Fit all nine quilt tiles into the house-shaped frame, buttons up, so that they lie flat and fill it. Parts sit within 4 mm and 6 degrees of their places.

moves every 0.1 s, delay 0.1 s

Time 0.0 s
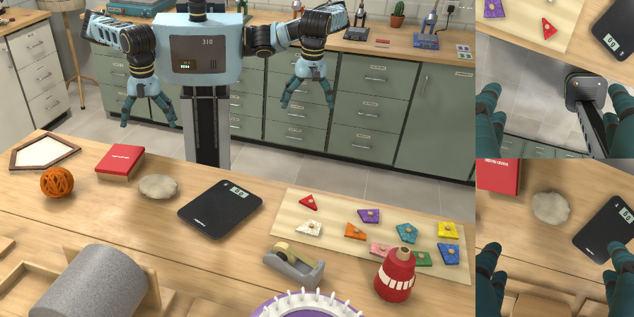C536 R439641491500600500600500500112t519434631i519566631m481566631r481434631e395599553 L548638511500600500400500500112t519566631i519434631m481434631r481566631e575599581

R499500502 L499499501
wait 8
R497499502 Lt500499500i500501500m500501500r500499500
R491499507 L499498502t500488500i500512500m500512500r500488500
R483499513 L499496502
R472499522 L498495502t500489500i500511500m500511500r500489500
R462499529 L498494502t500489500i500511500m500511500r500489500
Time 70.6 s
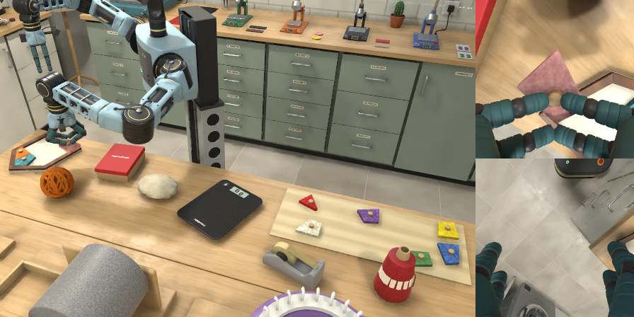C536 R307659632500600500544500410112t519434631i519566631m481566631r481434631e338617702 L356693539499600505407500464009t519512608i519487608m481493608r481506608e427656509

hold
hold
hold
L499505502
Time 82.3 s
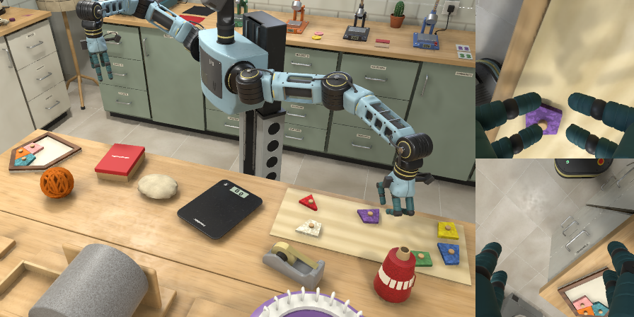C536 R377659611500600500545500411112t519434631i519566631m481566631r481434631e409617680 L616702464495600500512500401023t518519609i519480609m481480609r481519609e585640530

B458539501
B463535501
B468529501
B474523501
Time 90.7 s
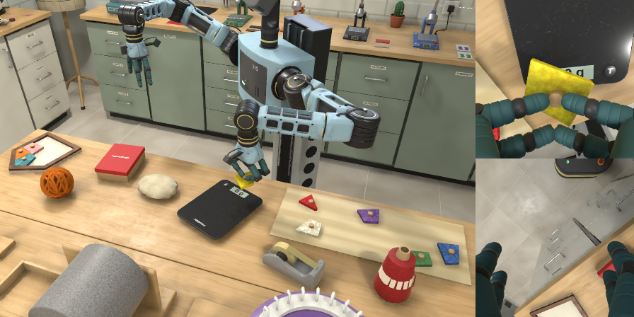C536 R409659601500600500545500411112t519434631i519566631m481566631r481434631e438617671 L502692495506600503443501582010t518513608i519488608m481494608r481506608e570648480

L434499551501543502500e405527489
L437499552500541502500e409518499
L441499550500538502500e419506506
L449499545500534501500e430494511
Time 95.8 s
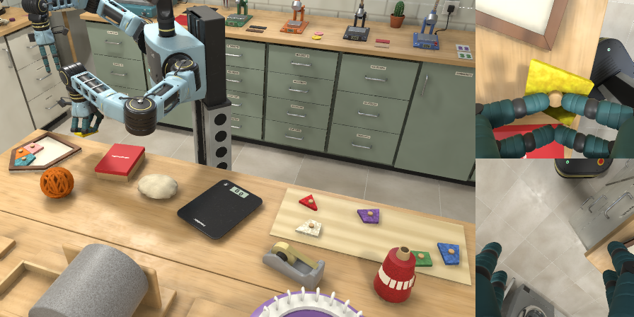C536 R315659633500600500544500410112t519434631i519566631m481566631r481434631e345617702 L369694555505600499525500597010t518513608i519488608m481494608r481506608e428651512

L469511509
L453507513
L440504517
L433501519
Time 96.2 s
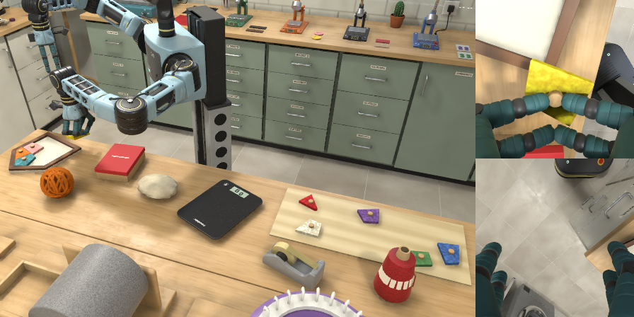C536 R315659633500600500544500410112t519434631i519566631m481566631r481434631e345617702 L356697559507600499525499597010t518513608i519488608m481494608r481506608e416652519

L431500519
L434501519500499502500
L440504517
L454511513
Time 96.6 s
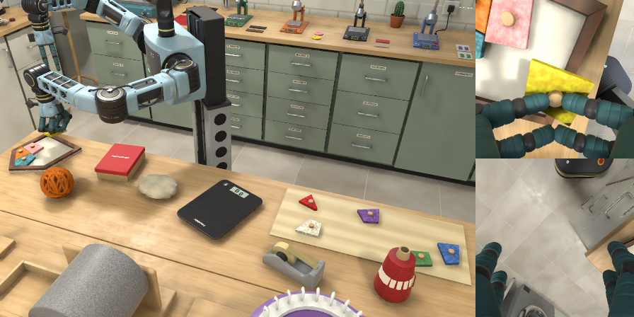C536 R315659633500600500544500410112t519434631i519566631m481566631r481434631e345617702 L333698565507600499525499597010t518513608i519488608m481494608r481506608e400650535

L468517509499500503500
L482517505
L492514502
L498509500
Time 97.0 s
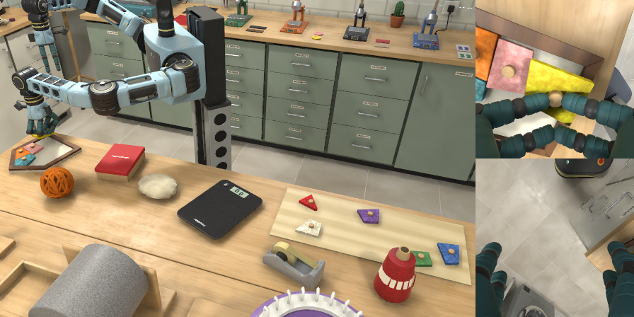C536 R315659633500600500544500410112t519434631i519566631m481566631r481434631e345617702 L325703567506600499524500597010t518513608i519488608m481494608r481506608e394652544

L501504500
hold
hold
L501504500500499501500
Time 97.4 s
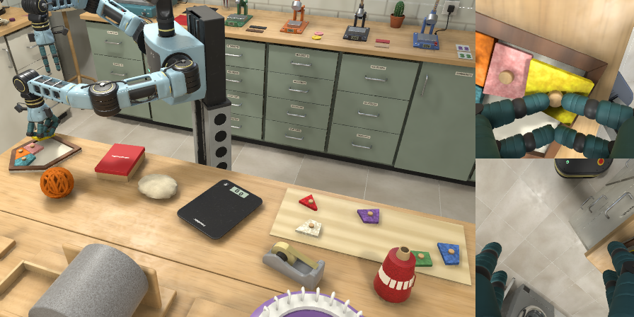C536 R315659633500600500544500410112t519434631i519566631m481566631r481434631e345617702 L324704567505600498525500597010t518513608i519488608m481494608r481506608e395652543

L500509500
L500513499500498500500
L501513500
L501510500
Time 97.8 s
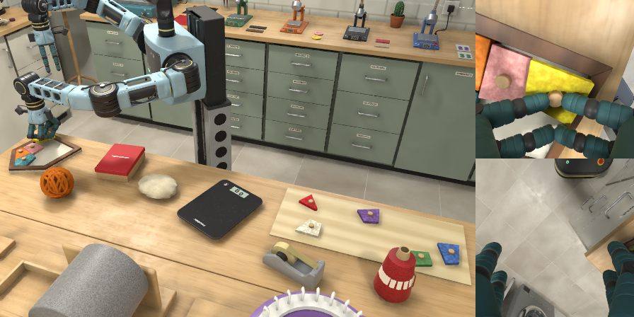C536 R315659633500600500544500410112t519434631i519566631m481566631r481434631e345617702 L324708567505600498523500597010t518513608i519488608m481494608r481506608e394654544

L502507500
L501503501
hold
L501501501
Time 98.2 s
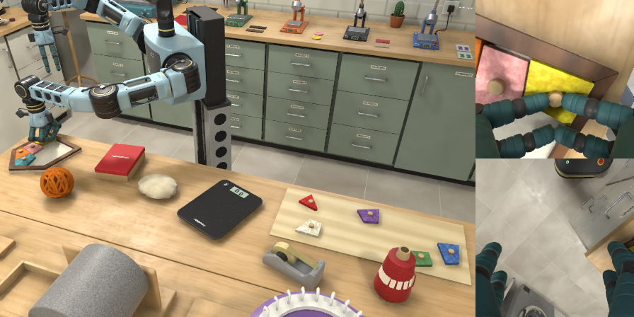C536 R315659633500600500544500410112t519434631i519566631m481566631r481434631e345617702 L324710568505600499523500597010t518513608i519488608m481494608r481506608e394655544

L501502500
hold
hold
L502500500
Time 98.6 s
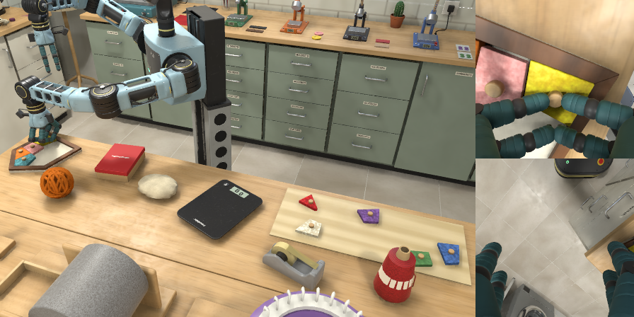C536 R315659633500600500544500410112t519434631i519566631m481566631r481434631e345617702 L324711568505600499523500597010t518513608i519488608m481494608r481506608e394655544

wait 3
Lt500499500i500502499m500501499r500499499
L501499500t500500501i500500501m500500501r500499500
L501498500t500502500i500498500m500498500r500502500
L502496500t500505500i500496500m500496500r500505500
L502490500t500508500i500492500m500489500r500512500
L504483498500499500500t500505500m500489500
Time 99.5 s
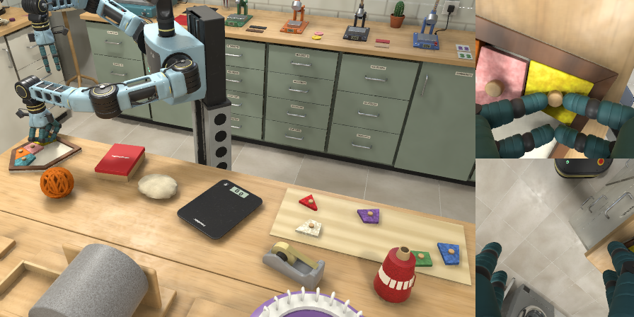C536 R315659633500600500544500410112t519434631i519566631m481566631r481434631e345617702 L324710568505600499523500597016t518516608i519485608m481491608r481509608e394654544

L512474494500495500500i500497501r500508501
L524469489501490500500t500499500m500496500
L543472479501481500500
L560479471501474500500
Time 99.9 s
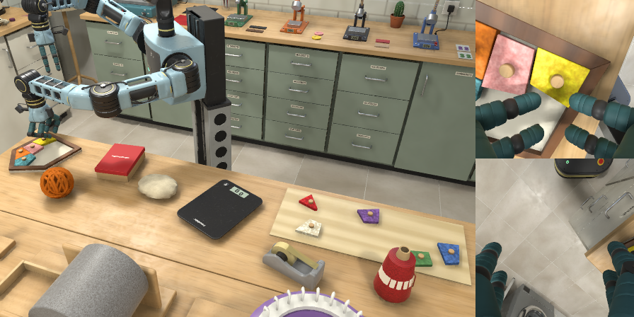C536 R315659633500600500544500410112t519434631i519566631m481566631r481434631e345617702 L328702566504600499516500599024t518520609i519480609m481481609r481519609e399651536

L572488465500468499500
L577493463500465499500r500501500
L578495463501464498500
L577496463501464498500
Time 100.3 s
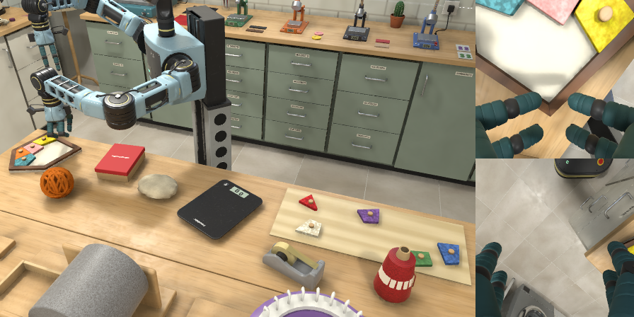C536 R315659633500600500544500410112t519434631i519566631m481566631r481434631e345617702 L351697554503600501480500598023t518519609i519481609m481481609r481519609e419652517

L576497463501465498500
L575498462501465498500
L575499462501465498500
L575499462500464498500
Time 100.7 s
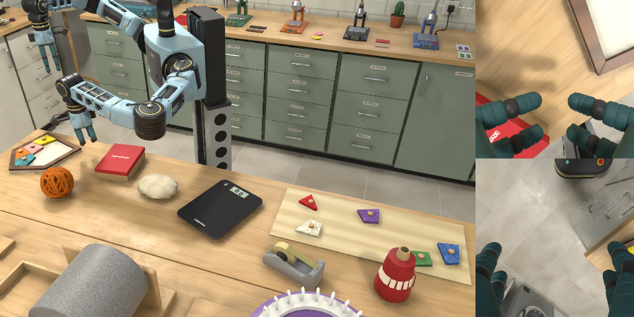C536 R315659633500600500544500410112t519434631i519566631m481566631r481434631e345617702 L375696542502600503443498582023t518519609i519481609m481481609r481520609e446652507

L574499462500464498500
L573499462500464498500
L573499462501464498500
L573499461501464498500
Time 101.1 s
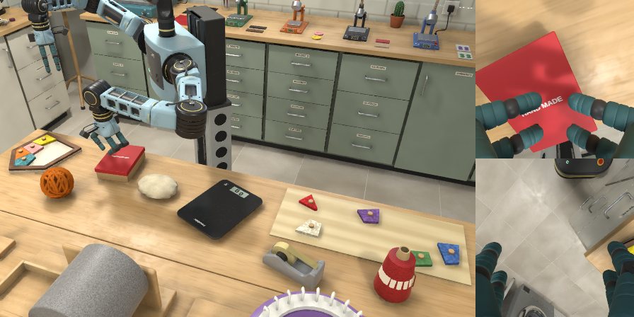C536 R315659633500600500544500410112t519434631i519566631m481566631r481434631e345617702 L399696529501600504415498553023t518519609i519481609m481481609r481520609e477648510

L573499461501465498500e577486540
L573500461500465498500
L573500461500464499500
L573501462500464499500
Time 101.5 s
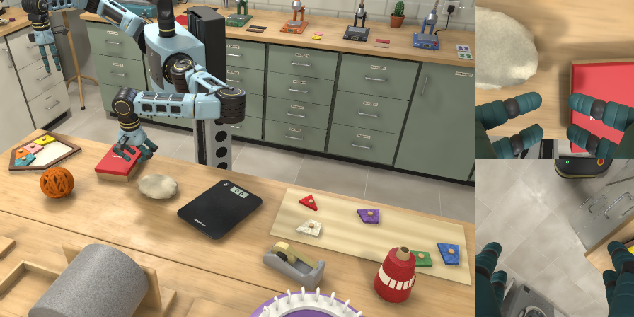C536 R315659633500600500544500410112t519434631i519566631m481566631r481434631e345617702 L423696516500600506401499515023t518519609i519481609m481481609r481520609e502643525

L574501462500464499500e542493551
L574501461500464499500e534494548
L575501462500464499500e526496543
L576501462499464499500e519497536
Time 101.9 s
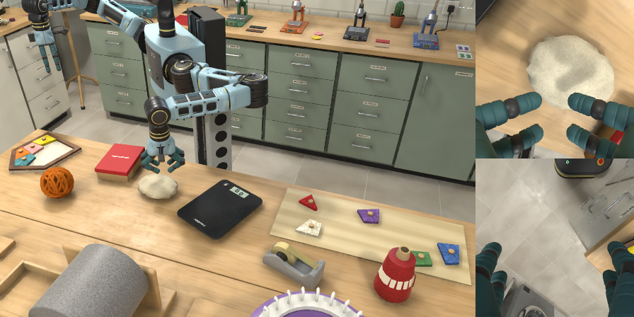C536 R315659633500600500544500410112t519434631i519566631m481566631r481434631e345617702 L447697503497600506403499474023t518519609i519481609m481481609r481520609e515641541

L578501464499464498500e516497533
L579502465499464498500e512498527
L580502468500464499500e508497521
L581502470500464499500e505498514
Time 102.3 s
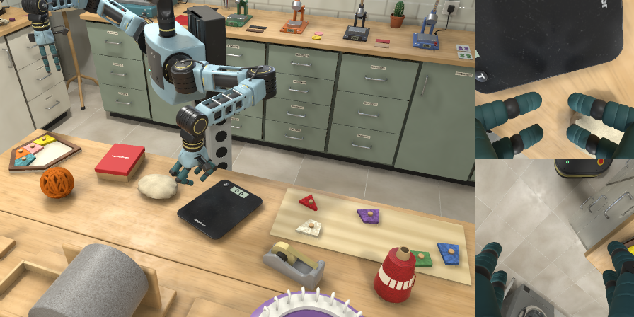C536 R315659633500600500544500410112t519434631i519566631m481566631r481434631e345617702 L472697490496600505422499437023t518519609i519481609m481481609r481520609e519641551

L582502473500464499500e504499512
L584502476499464498500e502499506
L585503481499465498500e501500503
L587502485499465498500e501503502
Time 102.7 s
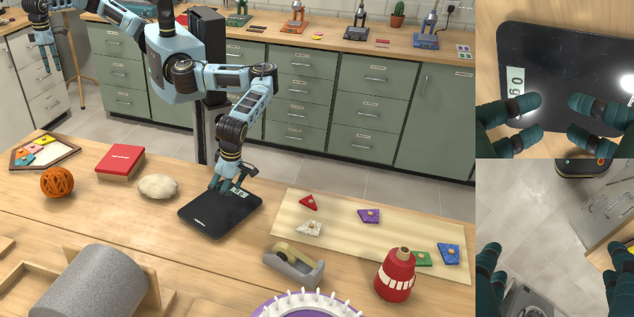C536 R315659632500600500544500410112t519434631i519566631m481566631r481434631e345617702 L499698481494600503454500411023t518519609i519481609m481481609r481520609e520641554

L588503492499466498500
L587503498499467498500
L583504505500469498500
L576504510500473499500
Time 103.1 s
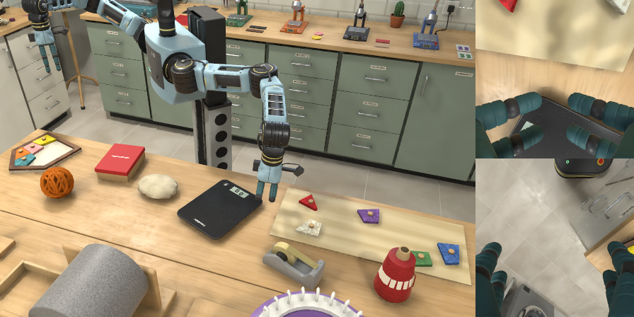C536 R315659632500600500544500410112t519434631i519566631m481566631r481434631e345617702 L527700478493600501490500400023t518519609i519481609m481481609r481520609e520642553

L563507512500478499500
L549510513499484498500
L531511510499490498500
L517511506
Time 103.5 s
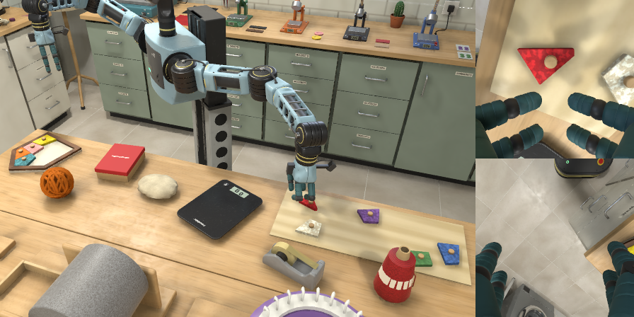C536 R315659632500600500544500410112t519434631i519566631m481566631r481434631e345617702 L547702481493600500515501401023t518519609i519481609m481481609r481520609e520643551

L507507503500497499500
L502504502500499499500
hold
L500500501
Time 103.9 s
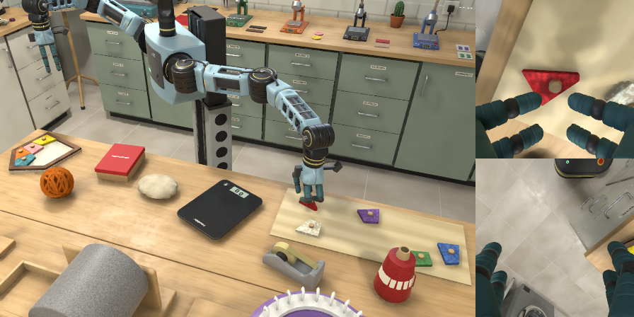C536 R315659632500600500544500410112t519434631i519566631m481566631r481434631e345617702 L550705482494600499518500402023t518519609i519481609m481481609r481520609e520644551

hold
hold
L500504501e500505501
L500510501e501509498
L500514501
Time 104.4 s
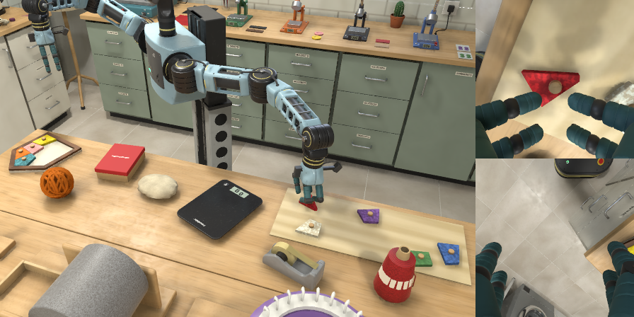C536 R315659632500600500544500410112t519434631i519566631m481566631r481434631e345617702 L550706482494600499518500402023t518519609i519481609m481481609r481520609e520646551

L501514501
L500512501
L500510501
hold
